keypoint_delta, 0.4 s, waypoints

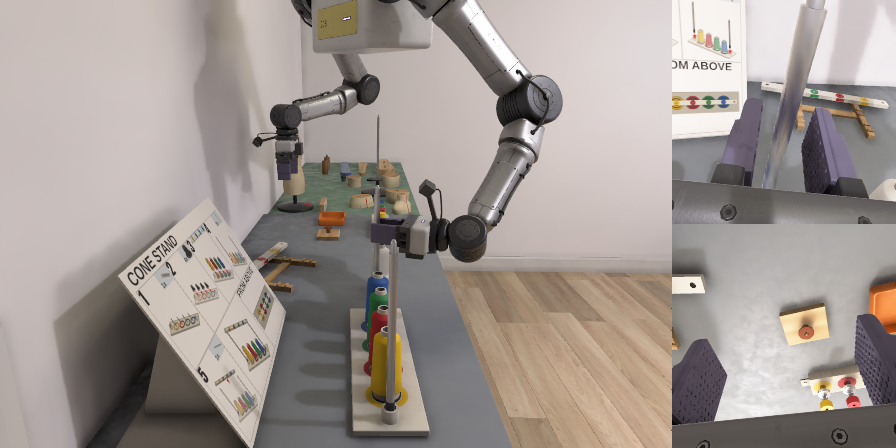R -152 286 1527, 0 100 0, 14 0 99, 94. L 85 299 958, -95 -2 32, 32 0 95, 32. Base. Camera 497, 0 29 96, 100 1 0

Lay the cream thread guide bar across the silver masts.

R500500500500500500500500500 L528487480514501528494501488 B500500500
